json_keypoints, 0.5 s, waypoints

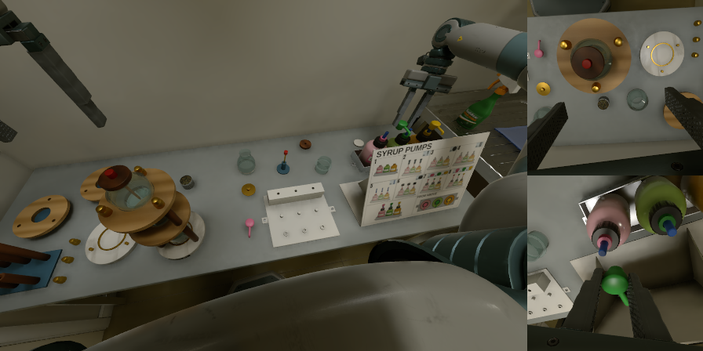R 515 -647 1040, -28 20 -94, -55 -83 -1, 32. L 455 257 1281, 0 0 -100, 0 100 0, 128. Base. Head -15 55. Camera 125 -20 1488, 55 -15 -82, -26 -97 0
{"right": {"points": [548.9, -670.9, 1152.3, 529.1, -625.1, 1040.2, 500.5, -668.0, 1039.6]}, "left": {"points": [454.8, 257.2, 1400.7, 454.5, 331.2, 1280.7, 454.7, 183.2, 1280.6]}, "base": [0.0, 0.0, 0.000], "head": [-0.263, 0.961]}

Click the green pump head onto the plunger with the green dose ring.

{"right": {"points": [553.9, -753.3, 1144.9, 533.2, -711.6, 1032.3, 508.0, -745.9, 1032.3]}, "left": {"points": [455.1, 257.3, 1400.6, 454.7, 331.3, 1280.6, 454.9, 183.3, 1280.6]}, "head": [-0.264, 0.961]}
